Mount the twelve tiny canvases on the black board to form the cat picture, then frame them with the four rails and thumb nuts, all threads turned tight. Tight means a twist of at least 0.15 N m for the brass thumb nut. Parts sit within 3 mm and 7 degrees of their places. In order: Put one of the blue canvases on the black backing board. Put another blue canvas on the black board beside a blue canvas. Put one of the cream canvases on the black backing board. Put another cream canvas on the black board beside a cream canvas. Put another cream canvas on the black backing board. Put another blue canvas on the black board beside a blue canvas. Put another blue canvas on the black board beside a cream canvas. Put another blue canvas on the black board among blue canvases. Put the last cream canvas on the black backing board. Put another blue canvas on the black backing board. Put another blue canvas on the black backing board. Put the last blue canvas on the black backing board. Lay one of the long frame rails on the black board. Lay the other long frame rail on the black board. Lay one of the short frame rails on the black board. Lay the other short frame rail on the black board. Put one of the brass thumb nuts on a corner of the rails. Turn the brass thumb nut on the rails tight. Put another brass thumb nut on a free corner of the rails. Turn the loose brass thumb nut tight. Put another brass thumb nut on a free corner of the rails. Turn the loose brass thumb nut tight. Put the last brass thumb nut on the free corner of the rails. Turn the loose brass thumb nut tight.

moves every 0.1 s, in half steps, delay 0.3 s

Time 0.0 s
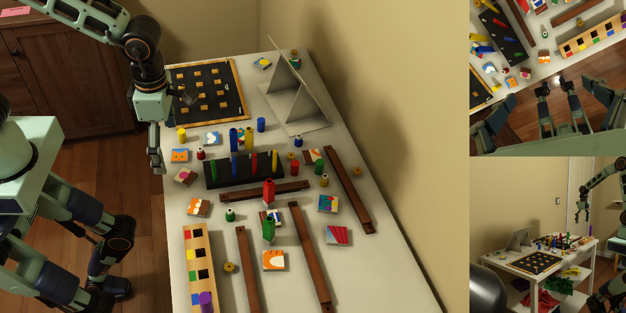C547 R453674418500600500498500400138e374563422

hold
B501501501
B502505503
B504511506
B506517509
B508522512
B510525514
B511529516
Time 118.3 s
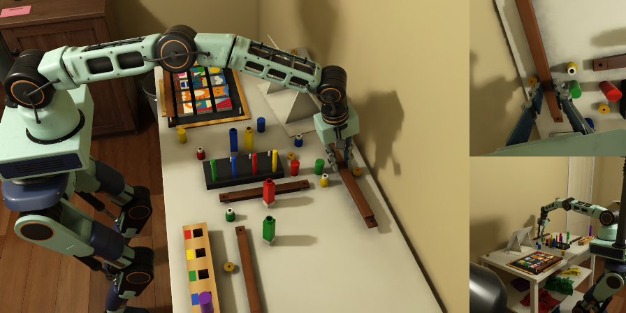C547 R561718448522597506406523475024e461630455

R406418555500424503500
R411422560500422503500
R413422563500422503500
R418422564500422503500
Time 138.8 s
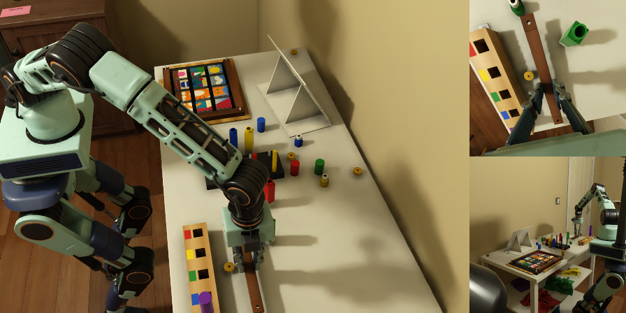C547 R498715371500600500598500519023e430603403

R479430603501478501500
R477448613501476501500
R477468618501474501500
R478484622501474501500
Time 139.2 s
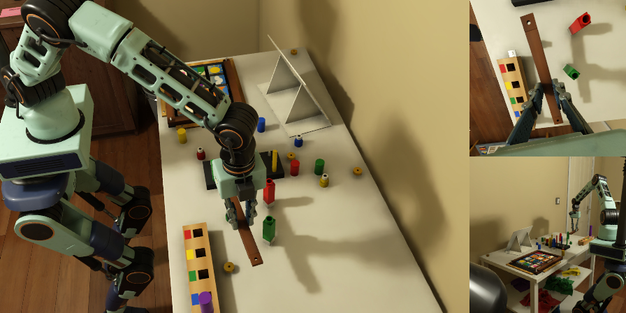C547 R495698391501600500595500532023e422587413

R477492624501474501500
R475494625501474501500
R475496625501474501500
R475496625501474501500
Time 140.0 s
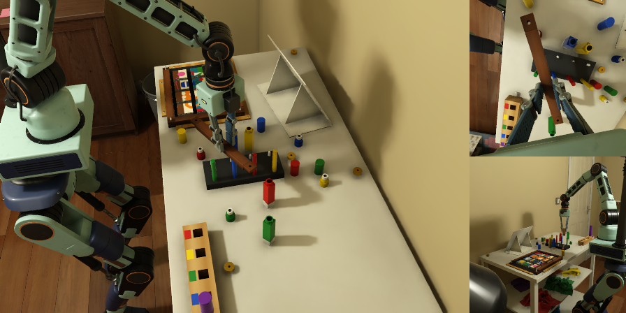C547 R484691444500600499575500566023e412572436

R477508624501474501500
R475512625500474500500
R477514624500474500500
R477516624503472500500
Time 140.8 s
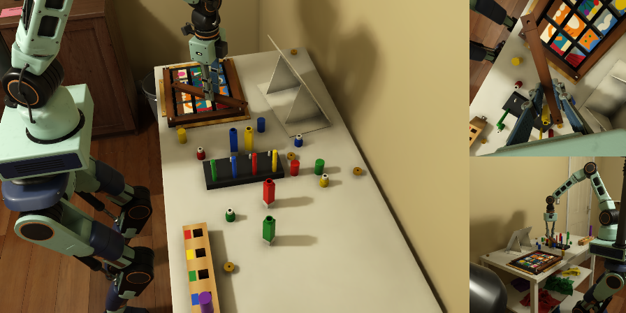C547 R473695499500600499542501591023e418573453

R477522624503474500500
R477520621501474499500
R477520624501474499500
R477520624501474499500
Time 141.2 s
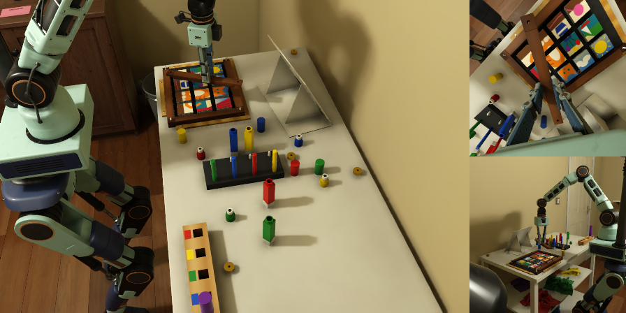C547 R467700527500600499524501597023e427579465

R477520621501474499500
R475520622503474500500
R477522621503476500500
R480528607501478499500
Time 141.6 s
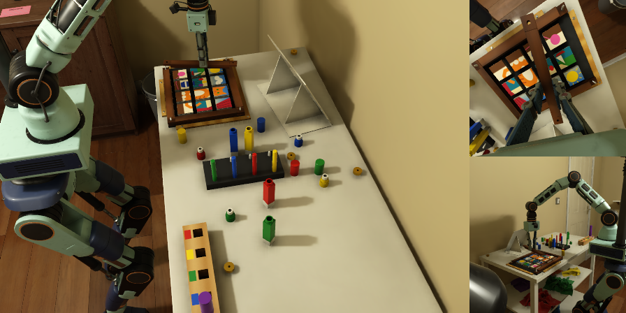C547 R462704554500600499504501600023e433589481

R483536587501482499500
R490536556503488500500
R496530528503494500500
R500518508
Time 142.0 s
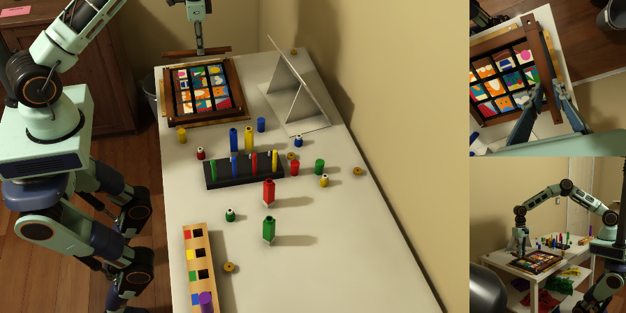C547 R457710579500600499486501599023e435603500

hold
hold
hold
R499502490
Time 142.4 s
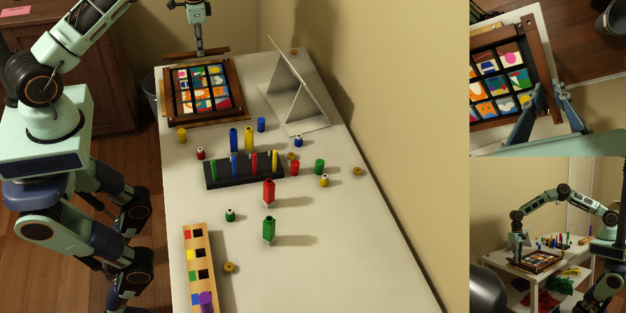C547 R456716585500600500482500598023e435611507

R498504480
R496508476
R496512476
R498510486
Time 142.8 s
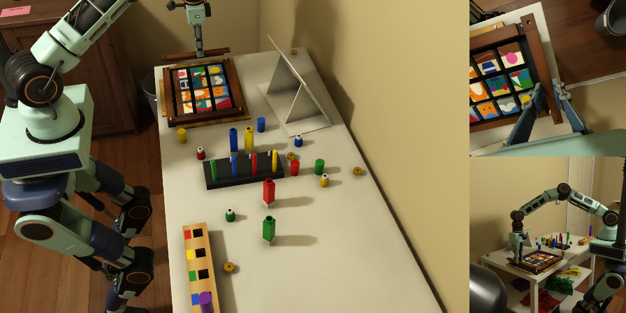C547 R456716583500600500482500598023e435610506

R500506494
R500508500
R500512500
R499510501
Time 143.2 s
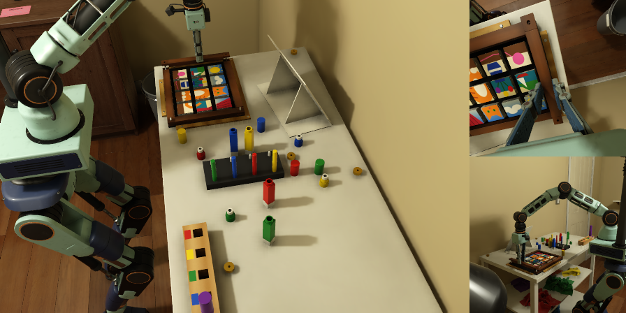C547 R455718579500600500482500598023e436608503

R499508501
R500506500
hold
hold
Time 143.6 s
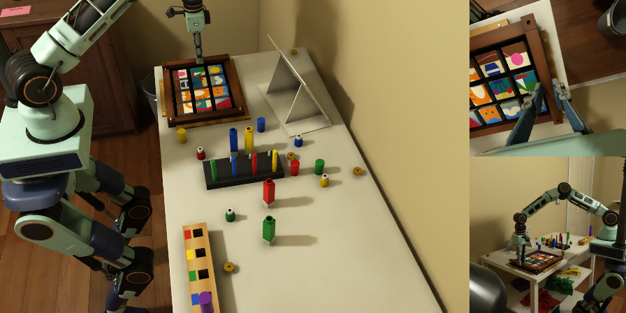C547 R455720579500600500482500598023e436609504

R500506500
R500512500
R500512500
R500508500
hold
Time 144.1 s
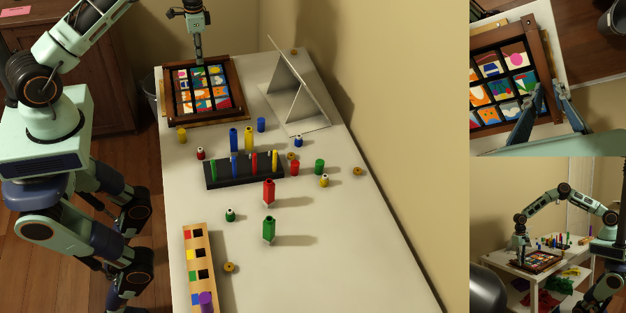C547 R455721579500600500482500598023e436610504

hold
hold
R500500500500500500510
R500500500500500500505
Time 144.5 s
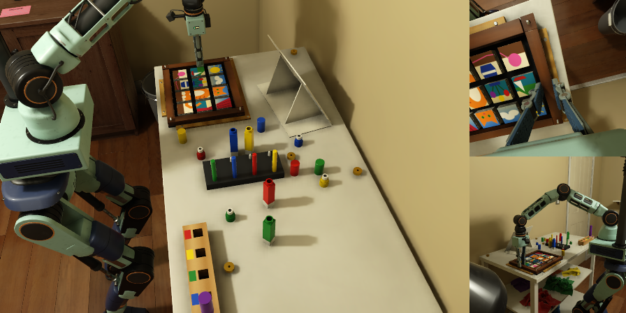C547 R455723579500600500482500598023e436611505

hold
hold
hold
hold
R500482500
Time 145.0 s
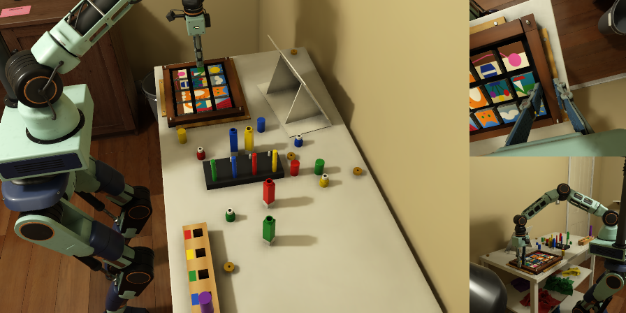C547 R455723579500600500482500598028e436611505

R503462494499500499509
R512458466500502497500
R520470434502506496500
R531478407502508493500
R538482392502510493500
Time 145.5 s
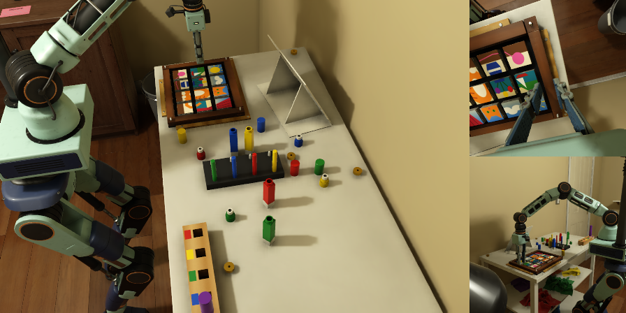C547 R455718578501600500482500598033e436608504

R546486385500510494500
R551488385499510493500
R553490390499510493500
R555492393500510492500
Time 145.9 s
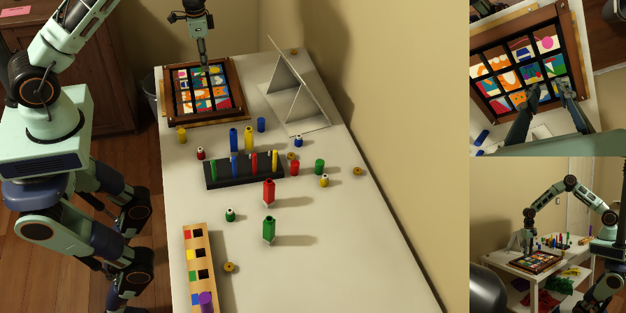C547 R463713557506600502489499599037e435596490

R558494396500510492500
R562494397497510491500
R568494397497510491500
R572494399499510490500
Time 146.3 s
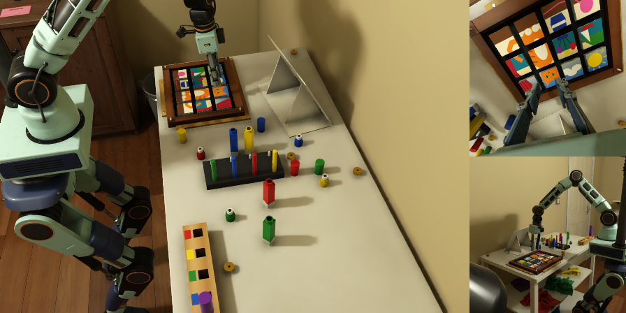C547 R475711533512599501496499600037e433587475

R575496402499510490500
R575498407499510490500
R583498408497510491500
R586498410497510491500
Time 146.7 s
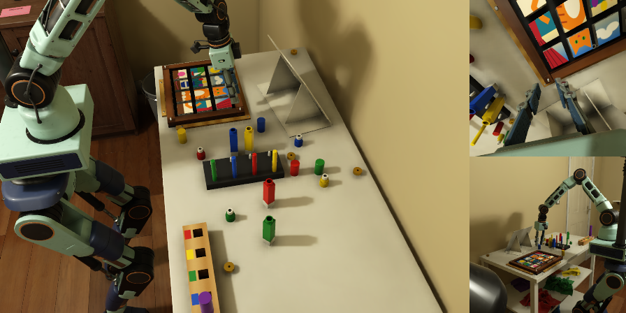C547 R490710510519598500504500600037e432583463

R587500415499510490500
R591502419499510490500
R596502421499510490500
R597502422499510490500
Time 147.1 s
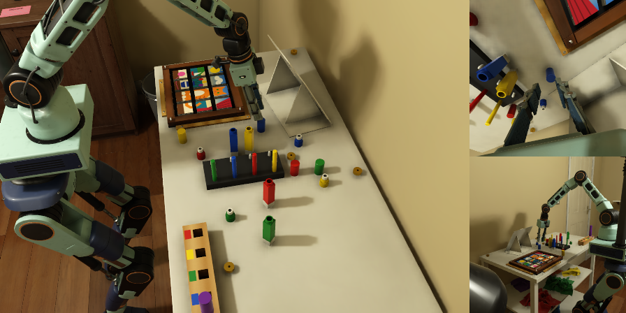C547 R509710490525597497511500599037e435585455

R598502426497510489500
R602502431497510489500
R605502436497510491500
R605502439497510491500
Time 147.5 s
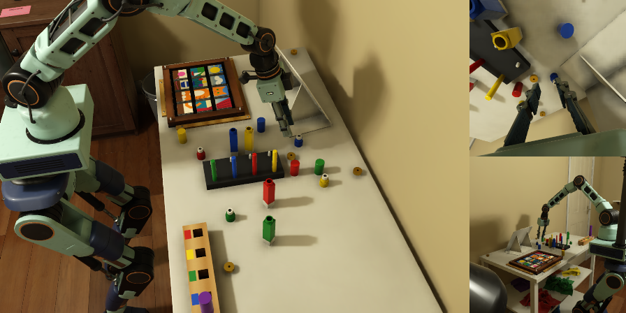C547 R530710473531595494519500598037e441592448

R609510444497510489500
R608520448497510489500
R599524456496508490500
R584524467497506491500
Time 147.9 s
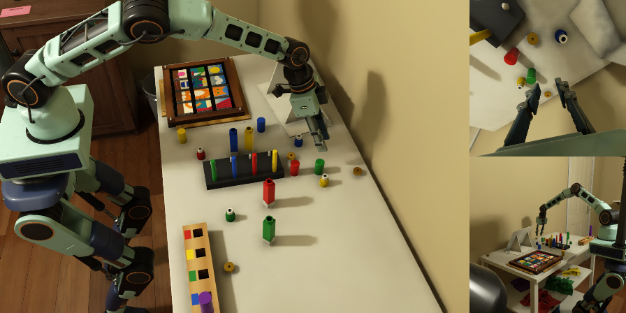C547 R553711458536593490527500596037e450606444

R557524482499504493500
R530526491
R511516500
R504504502
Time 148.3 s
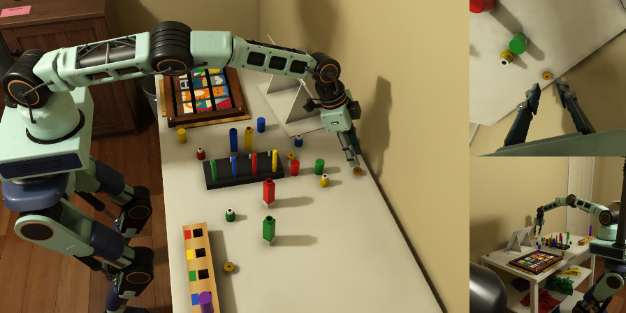C547 R572716449540591486532500595037e460627446

R501500501499502499500
hold
hold
R501516501
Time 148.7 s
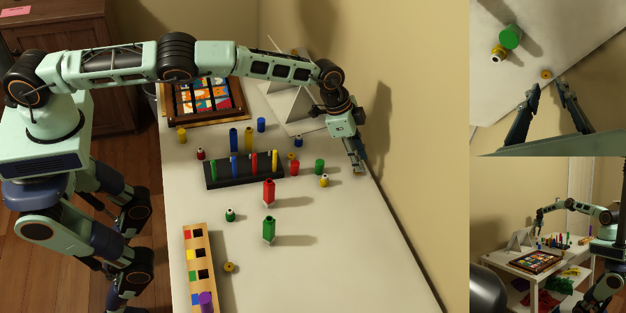C547 R575719448541590486533500595037e461635447

R501530501
R501536501
R500528500
R500518500
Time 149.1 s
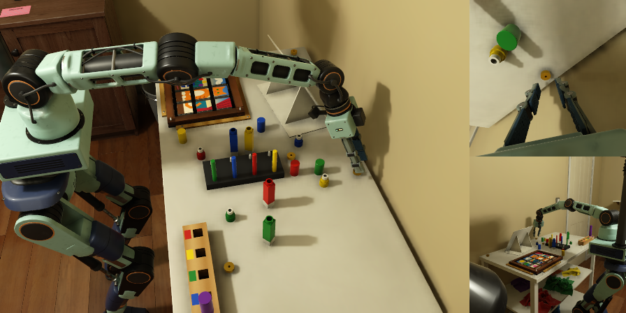C547 R575721448541590485533500594037e461636448

hold
hold
hold
R497500500500498500500
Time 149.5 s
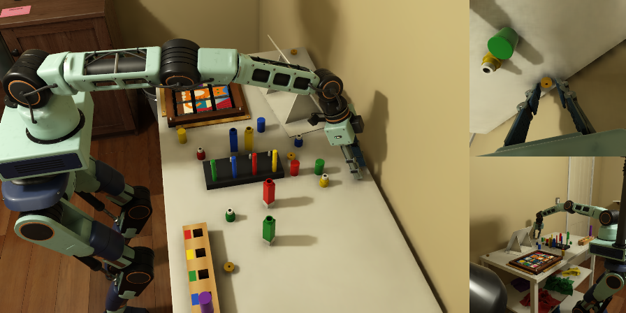C547 R575726448541590485533500594037e462640449

R497500500500498500472
hold
hold
hold
hold
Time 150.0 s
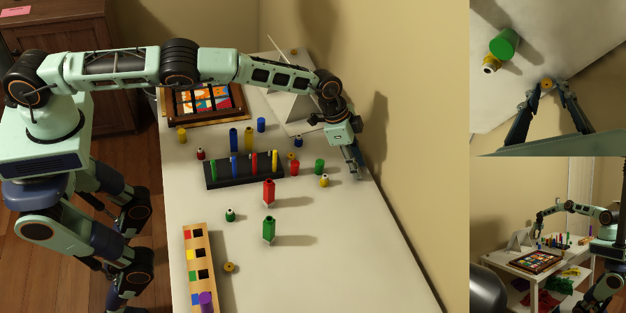C547 R575726448541590486532500595035e462639448

hold
hold
hold
R500478500
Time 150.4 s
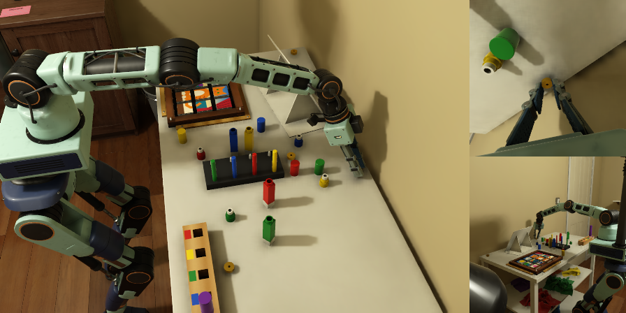C547 R575726448541590486532500595022e462639448

R494458500
R469452505500498500500
R440460512500496500500
R415458520500496500500e455376476
R397456528501494501500e444378484
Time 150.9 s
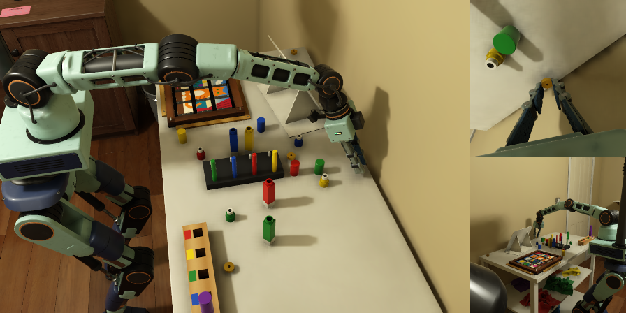C547 R574721449542590486532500595022e461635448

R387464538501492504500
R386476545500492503500
R387486552500492503500
R389490558500492503500
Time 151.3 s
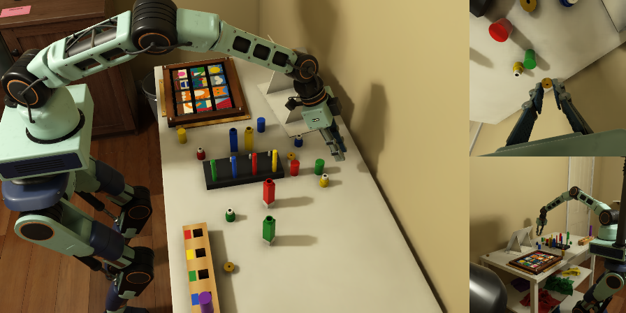C547 R558712453544589487529499596022e452608443

R393490565498492504500
R399492571498492504500
R403496578500492503500
R407498585500492503500
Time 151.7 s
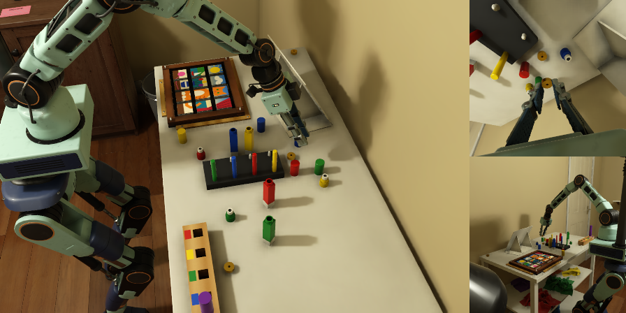C547 R533707463544589490523499597022e438589449

R413502591500492503500
R417508592499492501500
R424510594500492500500
R428512598501492501500
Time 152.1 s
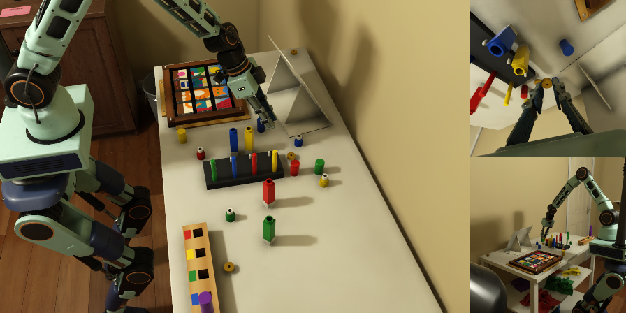C547 R512706480544590493517500599022e427579460

R439514593500492503500
R451520579500494500500
R470526553500496500500
R485528528
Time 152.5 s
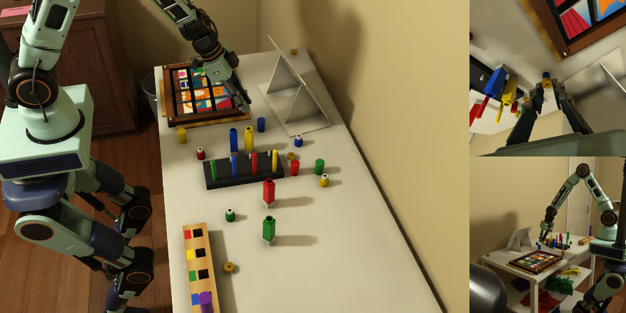C547 R494708501544590495511500599022e420576472

R494518511501498501500
hold
hold
hold
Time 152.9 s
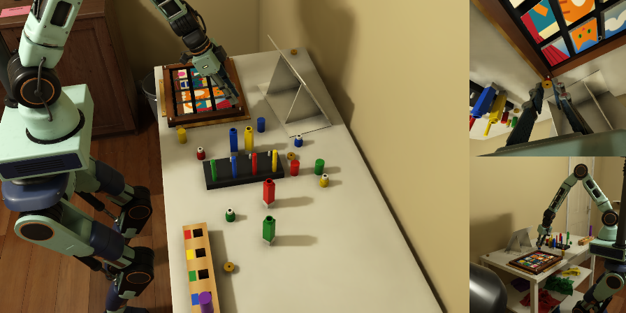C547 R487713513544590496508500600022e420578481

R510504499
R520506498
R526510498
R524510499
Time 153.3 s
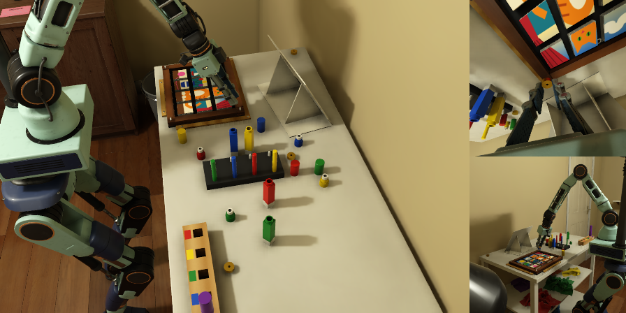C547 R487714513544590497507500600022e420578481

R514508500
R504506499
R500506500
R499506501
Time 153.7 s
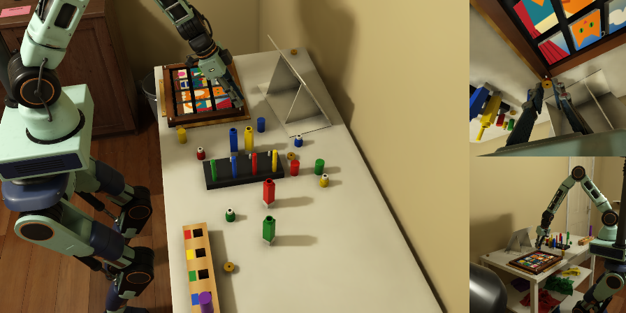C547 R491716513543590497507500600022e423581481

R500506500
R500508500
R500510500
R500510500
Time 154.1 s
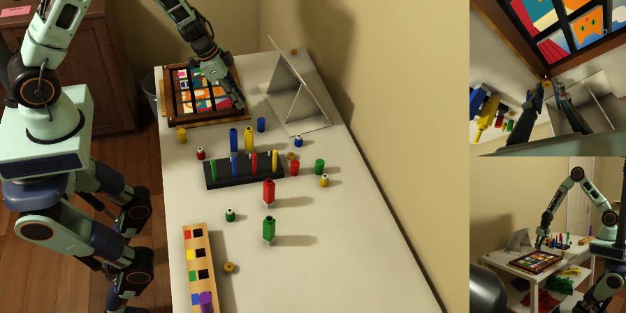C547 R492717513544590497507500600022e424582482

hold
hold
R500498500
hold
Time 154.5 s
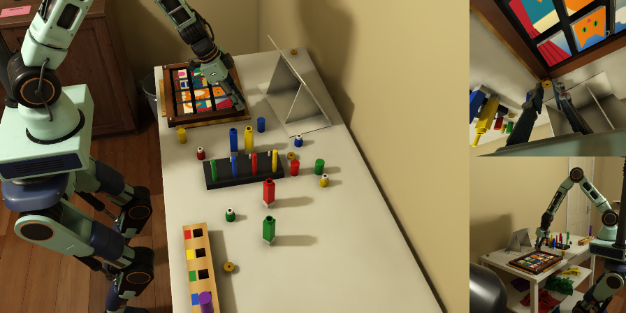C547 R492719513544590497507500600022e425583483

hold
R500500500
R500502500500500500512
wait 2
R500502500
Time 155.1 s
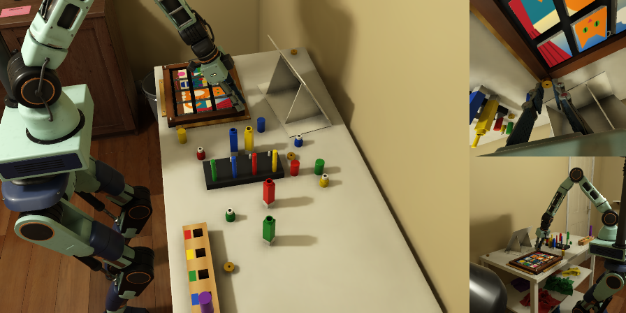C547 R492719513544590497507500600022e425583483

hold
R501502499501500516500e534510454
R503502500502500531500
R506502497503502541500
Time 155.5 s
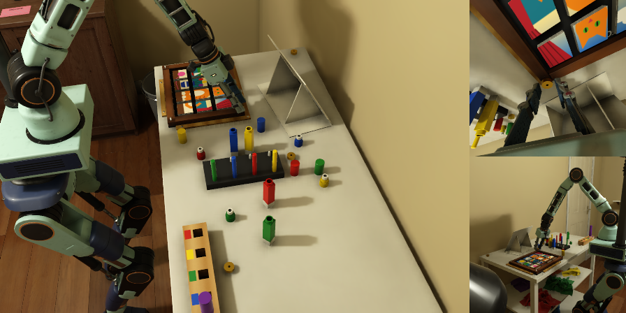C547 R492720513543590497507500600034e425583484

R501502501504500551500
R500502503506492553500
R500500500503460535500
R499500501501424513500e531540454
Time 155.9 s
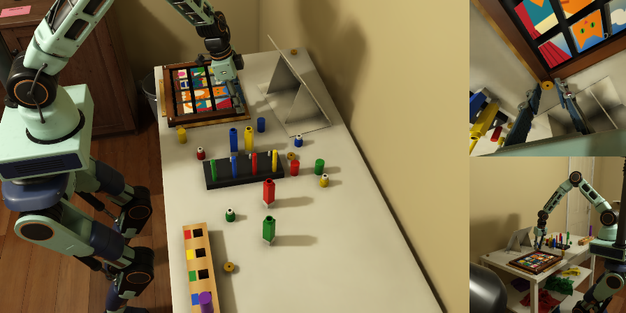C547 R493720513521598497508501600034e435588470

R499500501501406501500
R501500499500410500500
R501500499500446500500
R500502500500482500500
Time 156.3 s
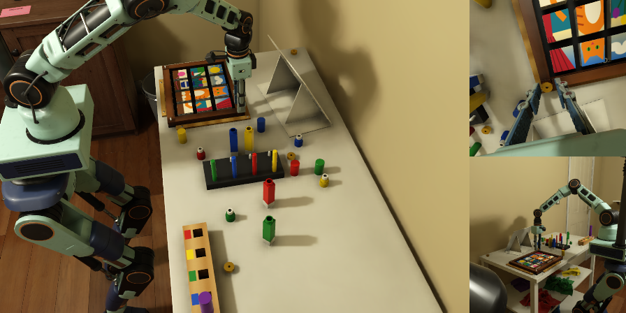C547 R492720513500600500469500595034e447600457

hold
hold
R500498500
R500496500500500500474
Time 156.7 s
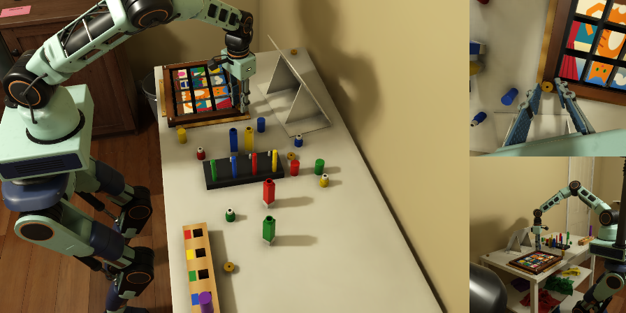C547 R493720513500600500439500579034e449603453

R500498500500494500500
R501500499500490500500
hold
R500500500500498500500
hold
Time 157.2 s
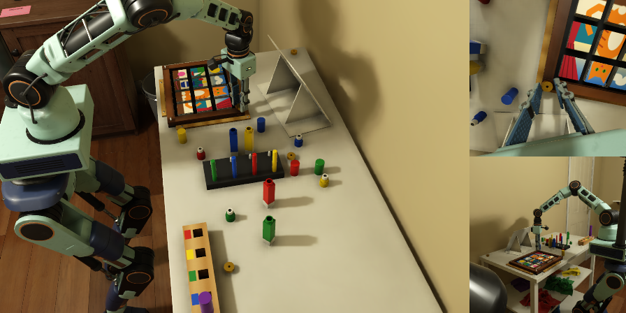C547 R493720513500600500438500578025e449603453

hold
hold
hold
R499500499499548499500
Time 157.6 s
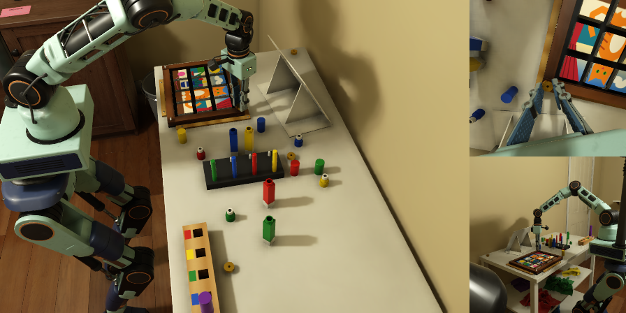C547 R493720513500600500436500577022e449603453

R499502499499596499500
R500502500499614499500
R500502500499614499500
R500502500499614499500
R500502500499614499500
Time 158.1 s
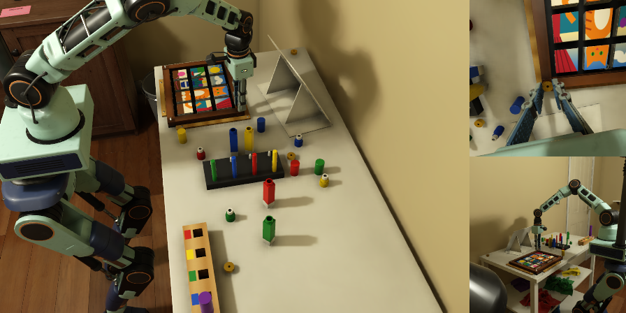C547 R493720513500600500476500597022e448600456

R500502500499616499500
R500502500497614500500
R500502500499614501500
R500502500500616500500
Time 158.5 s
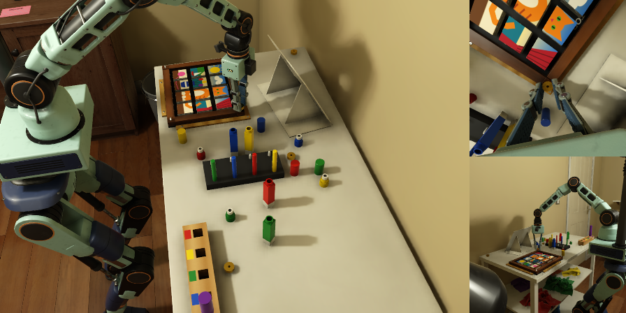C547 R493720513500600500559500581022e444596463

R500502500497614500500
R500502500497616500500
R500502500500614500500
R500502500500614500500
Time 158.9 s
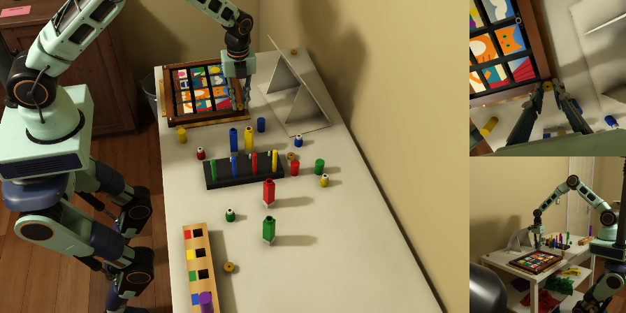C547 R493720513500600500600500506022e440593471

R500502500499614499500
R500502500499616499500
R501502501499614501500
R503502500499614501500
